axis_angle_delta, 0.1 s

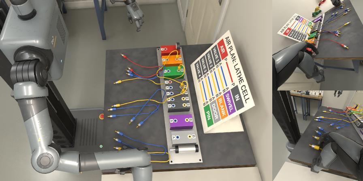R 346 -402 6, -47 -3 -88, 11 99 -10, 32, tips 17 13 111, 27 80 111, 6 44 75, -13 40 67. L 440 354 124, 1 1 -100, -57 82 0, 39, tips 17 -8 116, 27 -84 117, 6 -44 75, -13 -40 66. Base. Camera 451 -737 1137, -2 54 -84, 100 -4 -5

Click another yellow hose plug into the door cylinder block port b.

right position: -0.1 0.3 -0.2; gripper: 2.7; thumb: 0.0 0.4 -0.3; index: 0.0 -0.5 -0.2; middle: 0.0 0.0 0.0; ring: 0.0 0.0 0.0
left position: 0.0 0.0 0.0; gripper: 4.0; thumb: 0.0 0.0 0.0; index: 0.0 -0.1 0.0; middle: 0.0 0.0 0.0; ring: 0.0 0.0 0.0
